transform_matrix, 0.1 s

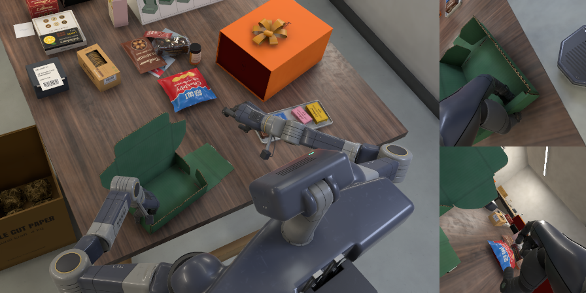R 546 -285 154, 60 2 -80, 70 47 53, 30, tips 16 16 107, 16 78 108, 7 44 74, -10 40 66, -21 39 60. L 466 123 16, 4 32 -95, -3 95 31, 4, tips 15 -35 124, 20 -54 123, 7 -55 122, -10 -43 56, -22 -42 51. Base. Camera -179 476 1496, 41 -41 -82, -60 -80 10
right matrix: -0.391 0.699 0.599 0.546 0.880 0.475 0.020 -0.285 -0.270 0.535 -0.801 0.154; gripper: 0.030; thumb: 0.016 0.016 0.107; index: 0.016 0.078 0.108; middle: 0.007 0.044 0.074; ring: -0.010 0.040 0.066; little: -0.021 0.039 0.060
left matrix: -0.999 -0.032 0.036 0.466 -0.019 0.949 0.315 0.123 -0.044 0.314 -0.948 0.016; gripper: 0.004; thumb: 0.015 -0.035 0.124; index: 0.020 -0.054 0.123; middle: 0.007 -0.055 0.122; ring: -0.010 -0.043 0.056; little: -0.022 -0.042 0.051
base: 0.000 0.000 0.000

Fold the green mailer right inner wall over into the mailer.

right matrix: -0.363 0.736 0.572 0.542 0.885 0.464 -0.035 -0.294 -0.291 0.493 -0.820 0.145; thumb: 0.016 0.016 0.108; index: 0.016 0.077 0.108
left matrix: -0.999 -0.028 0.031 0.464 -0.016 0.942 0.335 0.123 -0.039 0.334 -0.942 0.013; gripper: 0.000; thumb: 0.018 -0.072 0.105; index: 0.019 -0.036 0.113; middle: 0.005 -0.041 0.115
